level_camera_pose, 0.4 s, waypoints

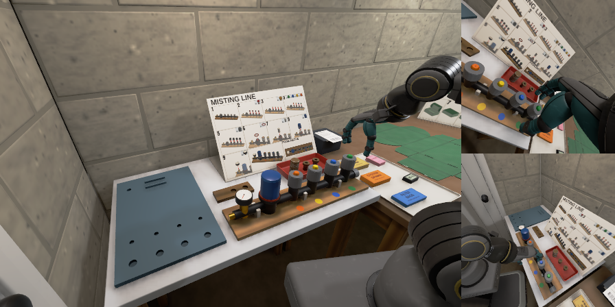R 327 269 495, 0 100 1, -20 -1 98, 60, tips 12 3 104, 20 75 105, 5 75 105. Camera 1283, -1 50 87, 100 3 0
R582567374500600501480499598060t500500500i500500500m500500500

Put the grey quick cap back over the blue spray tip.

R585561366500600500480500598069t500495500i500505500m500505500
